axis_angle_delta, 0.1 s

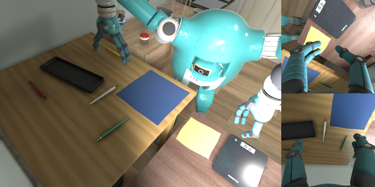R 361 -414 216, 5 3 -100, 28 96 5, 126, tips 0 -75 146, 12 74 147, -12 74 147. L 483 108 118, -1 0 -100, 99 15 -1, 37, tips 0 28 146, 12 -26 147, -12 -26 147. Base. Camera 901 -173 622, -67 -13 -73, -26 96 6

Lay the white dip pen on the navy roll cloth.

right position: 0.3 -1.6 -1.8; rotation: 0.24 -0.02 -0.97 4.1
left position: 0.0 0.0 0.0; gripper: 3.7; thumb: 0.0 -0.1 -0.1; index: 0.0 0.0 0.0; middle: 0.0 0.0 0.0
base: 0.0 0.0 0.0
